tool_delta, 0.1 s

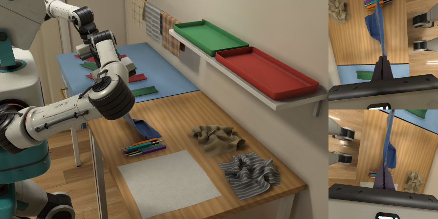R -134 619 1106, 16 96 24, 87 -26 41, 2. L -214 619 1294, 29 96 -5, -88 24 -41, 2. Base. Camera 1554, 0 50 87, 100 0 0

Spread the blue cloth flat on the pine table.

R503504479495500500498 L503497478505501502502 B500500500
